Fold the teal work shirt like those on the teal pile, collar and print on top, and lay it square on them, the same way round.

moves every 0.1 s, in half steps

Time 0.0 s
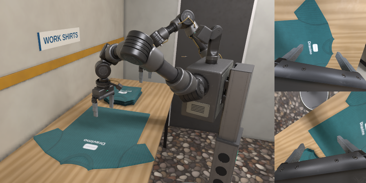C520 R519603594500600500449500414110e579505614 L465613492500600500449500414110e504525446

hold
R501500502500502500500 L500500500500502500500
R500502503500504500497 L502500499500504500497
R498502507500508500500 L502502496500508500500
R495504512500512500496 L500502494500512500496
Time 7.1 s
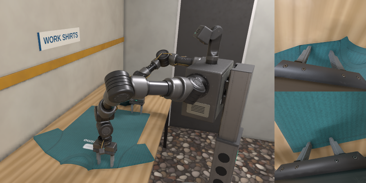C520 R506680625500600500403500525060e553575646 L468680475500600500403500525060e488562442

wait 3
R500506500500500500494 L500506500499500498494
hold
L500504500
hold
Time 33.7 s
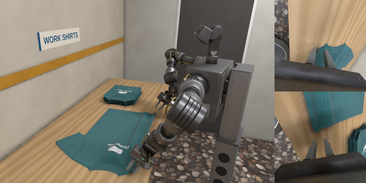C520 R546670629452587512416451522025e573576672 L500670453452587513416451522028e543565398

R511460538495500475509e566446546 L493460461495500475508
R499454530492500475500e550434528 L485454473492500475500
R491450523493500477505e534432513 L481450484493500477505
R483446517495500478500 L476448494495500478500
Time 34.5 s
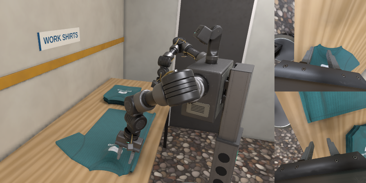C520 R541650636480598505405479525044e586554677 L492650449480598505405479524043e538547405

R491476505498500491500 L489476502498500491500
R497488503499500496500 L496488501
hold
L500500500500500500500
L500500500
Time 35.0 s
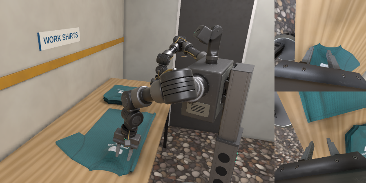C520 R540648637483598504405482525044e586551676 L491648449483598504405482524043e536547405

hold
hold
B501500501
B508500510
B520500527
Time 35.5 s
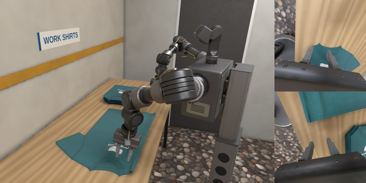C520 R539648637483598504405482524044e583551676 L492648448483598504404482524043e536547405

R494502500 B532501545
L493504501 B542502558
R490504498 B546503562
L499502496 B545502559
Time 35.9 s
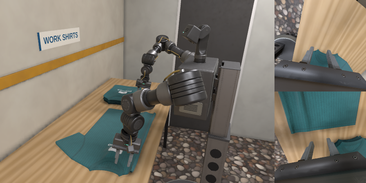C520 R508648630482598501402482508044e546551676 L492648437482598501402482508043e544547402

B538502550
B528501537
L504496502 B514501520
R507498502
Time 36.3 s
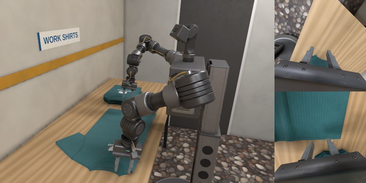C520 R486649622483599499402483497044e519551673 L492648428483598500402483497043e549546400

R508496503 L505496503
L504498502
hold
hold
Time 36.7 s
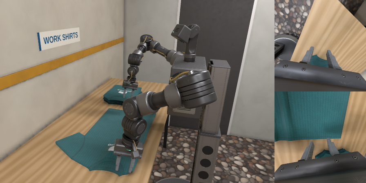C520 R488648623482598499402482497044e520551673 L493648429482598499402482497043e548547400

hold
hold
hold
hold
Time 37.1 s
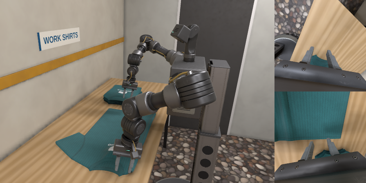C520 R487648623482598499402482497044e520551673 L493648429482598500402482497043e548547400

hold
B500500500
hold
L501502504503500500500
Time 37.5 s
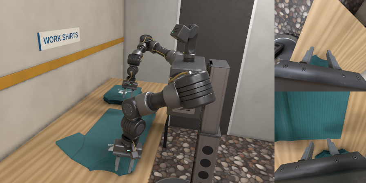C520 R487648623482598499402482497044e520551673 L493648429482598500402482497043e548547400

L498506510506500500500
L493512516508500501500e501524492
L491518523511500501500e498540489
L488522532513500500500e491544487
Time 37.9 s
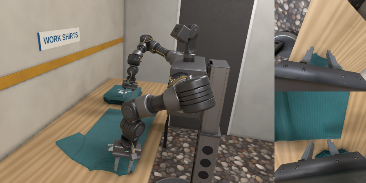C520 R487648623482598499402482497044e520551673 L492650432482598505402482496043e548551398

L486522539516500500500e490546488
L481524548518500500500e488552486
L476526558520502502500e484558487
L471524564523504502500e477562491
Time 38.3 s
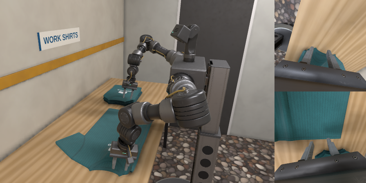C520 R487648623482598499402482497044e520551673 L488655441482597517402483494043e545562396

L467522573523508502500e466564495
L464518581523510502500e455560499
L462514588521512500500e443558507
L457508592521514500500e434556512
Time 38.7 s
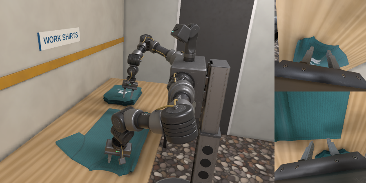C520 R487648623482598499402482497044e520551673 L481659457483593533402483498043e536574396

L456504590519516497500
L458498586515518495500
Re500498500 L460498579511520491500e408526534
L460494571504522489500e403508541
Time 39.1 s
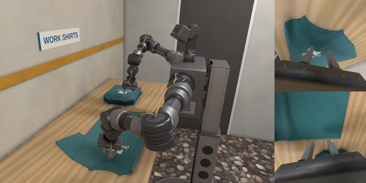C520 R487648623482598499402482497044e520551673 L473660475491589545401486508043e520583401

L455486565498522489500e397492552
L455478555494522490500e399478555
L455470543489518491500e410460558
L454460532485516495500e419444562
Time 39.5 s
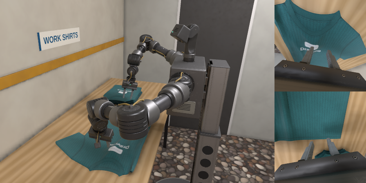C520 R487648623482598499402482497044e520551673 L464656486505591542403494523043e500579412

L453452522482514497500e428434564
L454448511480510498500e443426562
L454442502476508500500e453418562
L455434496476504502500e464412562
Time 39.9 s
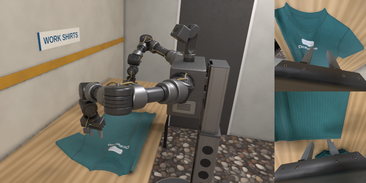C520 R487648623482598499402482497044e520551673 L454646489509595528405500531043e488564424

L457430490477502504500e476416558
L461428486478498505500e486420551
L464430483478496505500e493424548
L469432482481496506500e499428545
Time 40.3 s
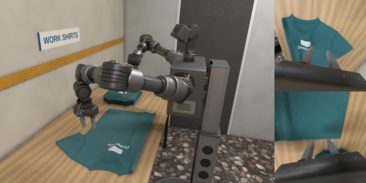C520 R487648623482598499402482497044e520551673 L446631486506599513405501530043e485547435

L474438482484494506500e504438539
L480442483484494506500e509444532
L484450485487494506500e508454528
L488462489491496505500e507466520
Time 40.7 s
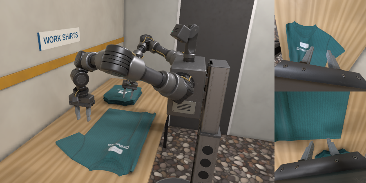C520 R487648623482598499402482497044e520551673 L441619483501600503404501526043e486536442

L492476491494498502500e506478513
L496488495
L499496498
hold
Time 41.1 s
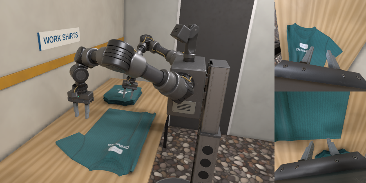C520 R487648623482598499402482497044e520551673 L440616482500600500403500525043e487533443

hold
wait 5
R498502501 L500506500
R497506503500502500503 L500516500
R495514504500504497500 L500530500500498500500
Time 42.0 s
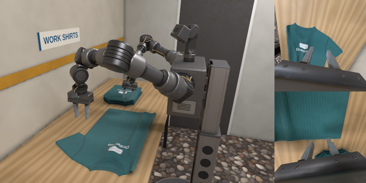C520 R487649623482598499402482498046e520552673 L440617482500600500403500526043e486533443

R491522505499506496500 L498544501500498500504
R488530508500508494500 L497560500
R487536509500510494503 L497572500500500500506
R485538510500510494500 L497578500e478552493
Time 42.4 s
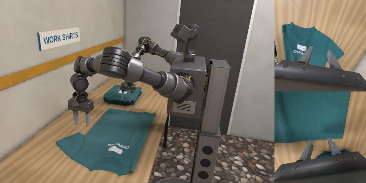C520 R485654625486599500401486503050e518556672 L439628482500600500403500525049e483540443

R485538510498510494500 L497578503e475562492
R485538510498510494500 L498580501e476562494
R485538510499510493504 L497582500501500502504e481560493
R485538510500510494500 L497582500e482562494
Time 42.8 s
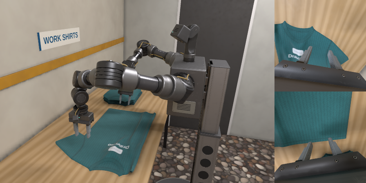C520 R482662627491600500401491510054e515562672 L439645482500600500403501525053e478552441

R485540510500510494503 L497580500501500502503e483566496
R485540510500510494500 L497580500e484562500
R486540512499510493500 L497580500
R485536510498510494500 L497578503
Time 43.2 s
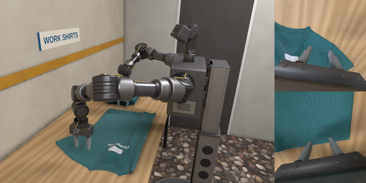C520 R479670629496600501402496517057e513568670 L438662482500600500403500525056e475564441

R485536510499510496503 L498576501498500501503
R488532508499510496500 L498566501
R490526506500508497500 L500554500
R494516505500504497500 L500536500
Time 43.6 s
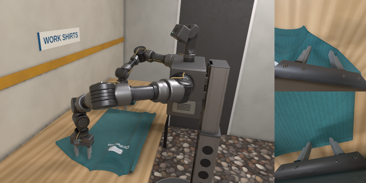C520 R476677630499600500403499524060e511573668 L438676482500600500403500525059e472573444

R497510503500502497500 L500520500
L500508500
hold
L500500500
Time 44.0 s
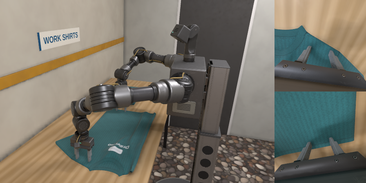C520 R476678631500600500403500525060e510575667 L438678482500600500403500525059e472575444

hold
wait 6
R500502500 L500504500
R500504500 L500506500
R500506500 L500506500
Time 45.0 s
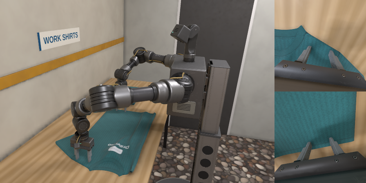C520 R475679631500600500403500525060e510575667 L438679482500600500403500525059e472575445

R500506500 L500504500
R502506499 L500504500
R502506499 L500506500
R500506500 L500506500
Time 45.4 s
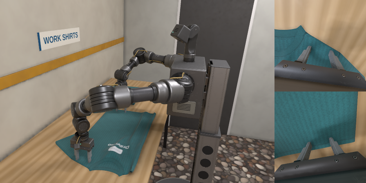C520 R475680631500600500403500525060e510576667 L438680482500600500403500525060e472576445

R500506500 L500506500
hold
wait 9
R500504500500500500492 L500506500500500500492
hold
